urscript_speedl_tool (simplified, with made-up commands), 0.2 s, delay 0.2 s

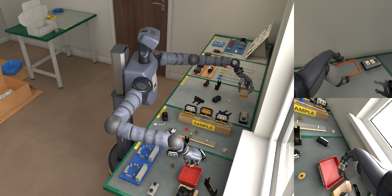R 221 1088 928, 0 100 0, 97 0 23, 17, tips 15 32 124, 23 65 124, 6 64 125, -10 43 56, -22 41 51. L 699 1096 1597, -19 82 -54, -94 0 34, 49, tips 15 -13 124, 23 -77 125, 6 -77 125, -10 -43 55, -22 -42 50. Base. Camera 1208, -1 58 81, 100 1 0

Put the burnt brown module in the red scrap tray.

right: speedl(in_tool([0.000, -0.003, 0.032, 0.00, 0.01, -0.02]), a=5)
right: rq_move(249)
right: set_thumb([0.000, 0.000, 0.000])
right: set_index([0.000, 0.000, 0.000])
right: set_middle([0.000, 0.000, 0.000])
right: set_ring([0.000, 0.000, 0.000])
right: set_little([0.000, 0.000, 0.000])
left: speedl(in_tool([0.000, 0.000, 0.000, 0.00, 0.00, 0.00]), a=5)
left: rq_move(167)
left: set_thumb([0.008, -0.038, -0.028])
left: set_index([0.000, 0.023, -0.008])
left: set_middle([-0.005, 0.020, -0.010])
left: set_ring([0.000, 0.000, 0.000])
left: set_little([0.000, 0.000, 0.000])
set_base([0.000, 0.000, 0.00])
